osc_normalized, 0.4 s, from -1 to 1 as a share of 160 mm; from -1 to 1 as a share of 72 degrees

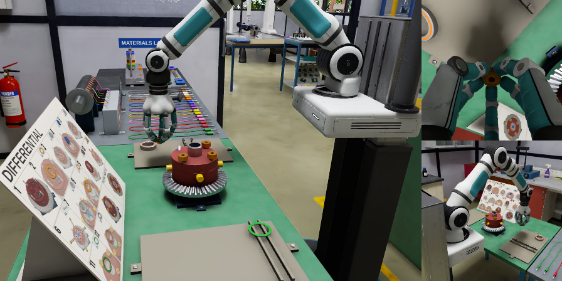R 642 12 98, 1 0 -100, 13 99 0, 23, tips 0 -19 146, 17 -6 146, 11 16 146, -12 16 146, -19 -6 146. Base. Camera 565 1079 513, -8 -92 -37, -100 8 2

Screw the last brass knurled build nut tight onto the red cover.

[-0.151, 0.362, 0.191, -0.003, -0.003, 0.501, 0.90, 0.000, 0.000, 0.000, 0.000, 0.000, 0.000, 0.000, 0.000, 0.000, 0.000, 0.000, 0.000, 0.000, 0.000, 0.000, 0.000, 0.000, 0.000]
